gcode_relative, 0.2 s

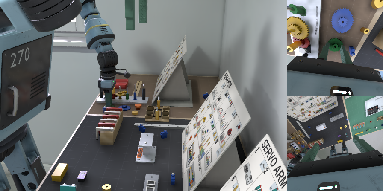R 430 -43 478, 0 0 -100, 0 -100 0, 110. L 153 496 25, -1 1 -100, 14 -99 -1, 35. Base. Camera 650 -871 600, -22 91 -35, 97 24 0

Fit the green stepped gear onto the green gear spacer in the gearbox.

T2 G91 G1 X-0.4 Y-0.1 Z-3.5
